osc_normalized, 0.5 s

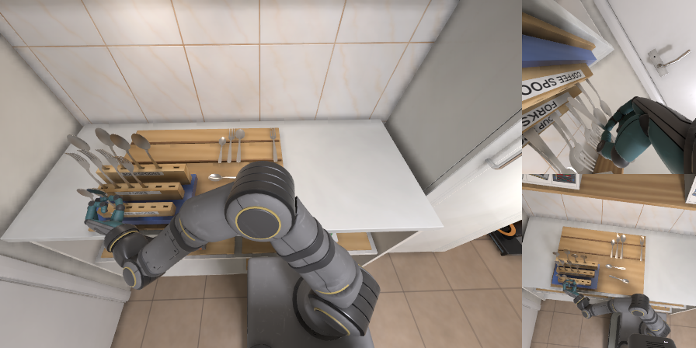R 286 524 162, 97 17 17, -17 99 -3, 0, tips 15 30 89, 16 45 91, 6 37 56. Base. Head -2 53. Camera 13 157 594, 60 -2 -80, -3 -100 0

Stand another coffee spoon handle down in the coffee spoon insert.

[0.041, 0.003, 0.003, -0.005, 0.142, -0.066, 1.00, 0.000, 0.000, 0.000, 0.000, 0.000, 0.000, 0.000, 0.000, 0.000, 0.000, 0.000, 0.000, 0.000, 0.000]
